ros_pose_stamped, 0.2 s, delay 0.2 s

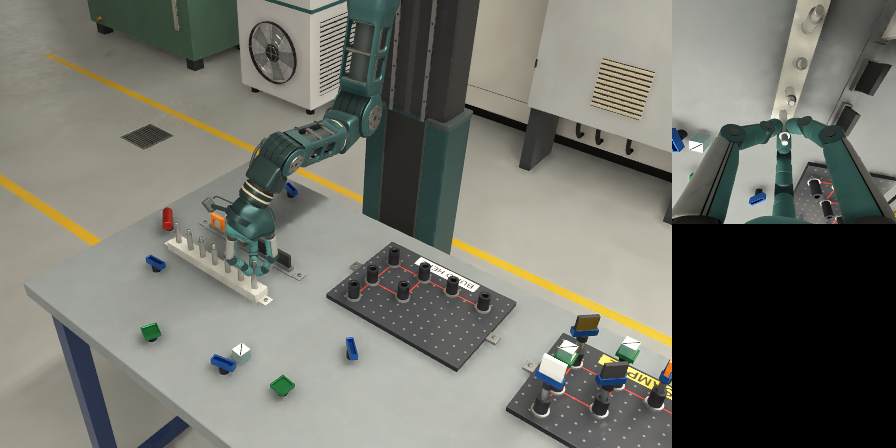R 465 21 922, 0 0 -100, -96 26 0, 5, tips 0 -11 151, 10 6 152, -10 6 152. Base. Camera 1156 784 1768, -63 -51 -59, -64 77 2
pose: {position: {x: 0.4646, y: 0.0215, z: 0.9218}, orientation: {x: 0.607, y: -0.795, z: 0.000, w: 0.001}}
gripper: {position: 0.0054}
thumb: {thumb_x: 0.0000, thumb_y: -0.0108, thumb_z: 0.1514}
index: {index_x: 0.0096, index_y: 0.0055, index_z: 0.1523}
middle: {middle_x: -0.0097, middle_y: 0.0056, middle_z: 0.1523}
base: {forward: 0.0000, left: 0.0000, turn_left: 0.000}

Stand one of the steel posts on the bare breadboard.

pose: {position: {x: 0.4457, y: 0.0497, z: 0.9595}, orientation: {x: 0.607, y: -0.795, z: 0.000, w: 0.000}}
gripper: {position: 0.0194}
thumb: {thumb_x: 0.0000, thumb_y: 0.0109, thumb_z: 0.1375}
index: {index_x: -0.0189, index_y: -0.0112, index_z: 0.1289}
middle: {middle_x: 0.0188, middle_y: -0.0111, middle_z: 0.1289}
